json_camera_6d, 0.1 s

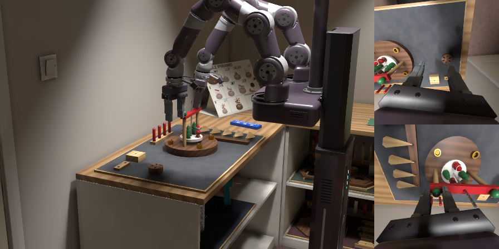R 44 -89 2205, -16 94 31, -18 28 -94, 30. L -46 -32 1886, 0 96 28, -65 21 -73, 57. Base. Camera 728, 0 -96 -28
{"right": {"position": [0.044, -0.089, 2.205], "rotation": [0.970, 0.211, -0.123, -0.180, 0.276, -0.944], "gripper": 0.030}, "left": {"position": [-0.046, -0.032, 1.886], "rotation": [0.758, 0.189, -0.625, -0.653, 0.213, -0.727], "gripper": 0.057}, "base": [0.000, 0.000, 0.000]}

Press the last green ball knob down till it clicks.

{"right": {"position": [0.043, -0.095, 2.203], "rotation": [0.970, 0.212, -0.122, -0.180, 0.276, -0.944], "gripper": 0.030}, "left": {"position": [-0.046, -0.032, 1.886], "rotation": [0.758, 0.189, -0.625, -0.653, 0.213, -0.727], "gripper": 0.057}, "base": [0.000, 0.000, 0.000]}
